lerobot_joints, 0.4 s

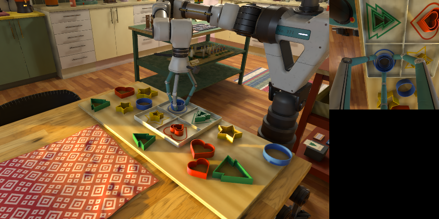R joints 117 71 -110 128 -89 83 -101, 395 -249 41, 1 0 -100, 92 -39 1, 54, tips 0 -33 199, 29 17 199, -30 17 199. Torso joints 216. Base. Camera 946 400 503, -52 -70 -50, -80 59 1
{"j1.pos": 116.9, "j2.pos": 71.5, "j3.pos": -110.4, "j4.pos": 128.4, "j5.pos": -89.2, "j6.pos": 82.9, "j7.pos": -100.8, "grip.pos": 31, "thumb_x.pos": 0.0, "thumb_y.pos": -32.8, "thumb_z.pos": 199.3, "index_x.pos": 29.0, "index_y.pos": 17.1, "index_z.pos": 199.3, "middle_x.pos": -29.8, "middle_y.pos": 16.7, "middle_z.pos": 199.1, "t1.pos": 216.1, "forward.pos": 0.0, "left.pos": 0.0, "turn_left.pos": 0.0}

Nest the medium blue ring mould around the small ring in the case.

{"j1.pos": 116.1, "j2.pos": 71.6, "j3.pos": -110.7, "j4.pos": 128.5, "j5.pos": -90.2, "j6.pos": 82.2, "j7.pos": -100.8, "grip.pos": 23, "thumb_x.pos": 0.0, "thumb_y.pos": -27.0, "thumb_z.pos": 198.4, "index_x.pos": 20.5, "index_y.pos": 11.7, "index_z.pos": 197.5, "middle_x.pos": -21.5, "middle_y.pos": 11.2, "middle_z.pos": 197.2, "t1.pos": 216.1, "forward.pos": 0.0, "left.pos": 0.0, "turn_left.pos": 0.0}
